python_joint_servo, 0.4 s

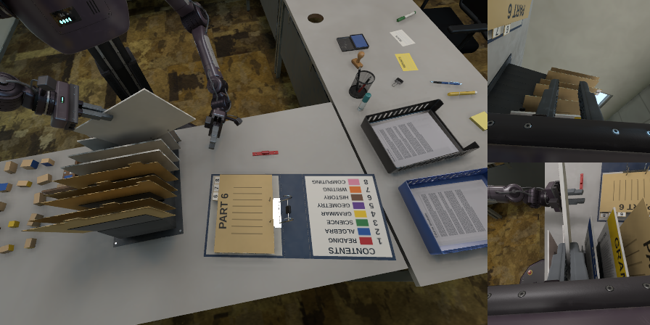R joints 87 68 -87 130 -49 12 90, 409 -70 1114, 13 68 -72, 92 -35 -16, 4. L joints -9 29 -20 79 -9 41 -55, 512 169 888, 80 -59 12, 8 29 95, 26. Torso joints 820. Base. Camera 982 62 1616, -41 20 -89, 52 85 -5
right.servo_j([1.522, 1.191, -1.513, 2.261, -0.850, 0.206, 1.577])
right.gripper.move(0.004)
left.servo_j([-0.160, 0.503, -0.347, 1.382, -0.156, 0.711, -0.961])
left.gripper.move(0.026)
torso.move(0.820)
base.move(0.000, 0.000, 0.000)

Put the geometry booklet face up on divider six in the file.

right.servo_j([1.496, 1.108, -1.407, 2.174, -0.661, 0.209, 1.743])
right.gripper.move(0.000)
left.servo_j([-0.487, 0.396, -0.112, 1.732, -0.037, 0.668, -0.874])
